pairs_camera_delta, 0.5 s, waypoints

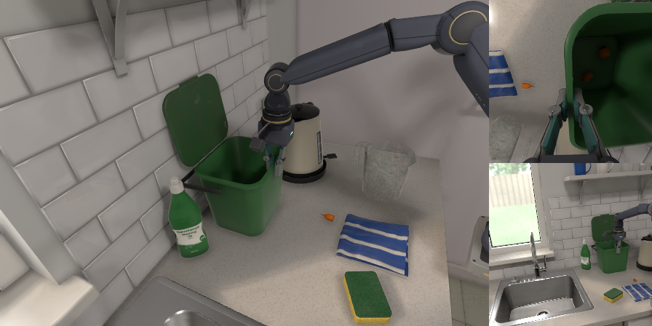R 74 15 691, 2 82 58, -89 -25 39, 8. Camera 1477, -10 -83 -54

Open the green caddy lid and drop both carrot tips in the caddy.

position x=+75 y=+22 z=-64 rotation rx=+1.5 ry=-1.2 rz=+1.7 grip=-8
